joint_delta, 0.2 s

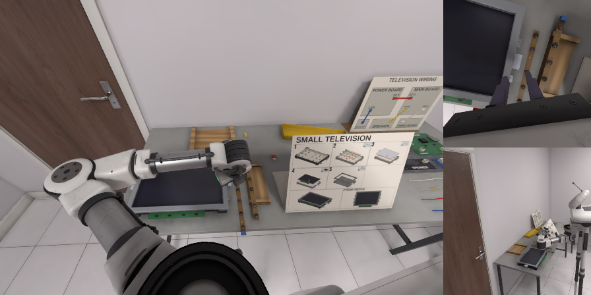R joints -46 90 90 143 -74 -89 -112, 571 -141 99, 28 -5 -96, 24 -96 12, 34. Torso joints 633. Base. Camera 248 -20 626, 68 -18 -72, -25 -97 0

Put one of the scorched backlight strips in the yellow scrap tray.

R598514540508560504539500 T502 B500500500
